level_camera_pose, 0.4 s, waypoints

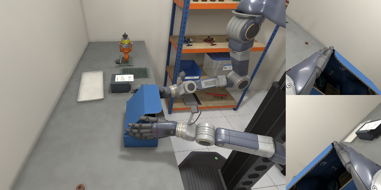R 24 486 576, -59 17 -79, -81 -4 59, 29, tips 55 104 74, 27 143 97, 4 154 102, -18 144 98, -40 122 85. L 22 484 480, -55 17 81, 83 5 56, 29, tips 55 -104 74, 27 -143 97, 4 -153 102, -18 -144 97, -41 -122 87. Base. Camera 616, 1 61 79, 100 -1 0
R506622394441517421419496559029t500500500i500500500m500500500r500500500l500500500 L506621370445517581583505556029t500500500i500500500m500500500r500500500l500500500 B500500500

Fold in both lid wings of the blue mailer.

R517632393445535424421508561033t499497506 L516632370448535578581493558028t491499504l501499499
